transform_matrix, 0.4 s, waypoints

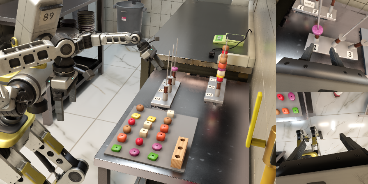R 278 -292 277, 0 0 -100, 0 -100 0, 110. L 536 489 121, 70 -11 -70, -16 -99 0, 51. Base. Camera 603 -1158 812, -10 88 -46, 99 14 5
right matrix: 1.000 0.000 0.000 0.278 0.000 -1.000 0.000 -0.292 0.000 0.000 -1.000 0.277; gripper: 0.110
left matrix: 0.695 -0.155 0.702 0.536 -0.111 -0.988 -0.108 0.489 0.711 -0.003 -0.703 0.121; gripper: 0.051
base: 0.000 0.000 0.000

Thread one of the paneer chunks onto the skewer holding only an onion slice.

right matrix: 1.000 0.000 0.000 0.279 0.000 -1.000 0.000 -0.292 0.000 0.000 -1.000 0.276
left matrix: 0.694 -0.159 0.702 0.513 -0.115 -0.987 -0.111 0.392 0.710 -0.003 -0.704 0.110; gripper: 0.048
